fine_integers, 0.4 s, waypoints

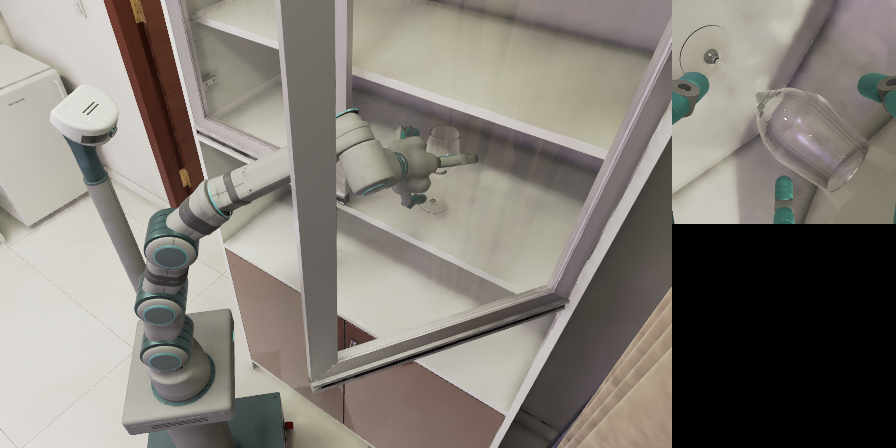R 688 99 596, 67 57 -47, 35 30 89, 151, tips 0 -86 180, 73 43 180, -73 42 180. Camera 337 -738 1269, 11 71 -70, 99 -16 -1
68755,9934,59646,9930,21521,12980,15096,0,-8627,17972,7345,4253,17965,-7339,4227,18014

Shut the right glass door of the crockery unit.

64474,5714,60140,10149,21230,13226,18450,0,-10754,17855,9057,5194,17930,-9075,5271,17977
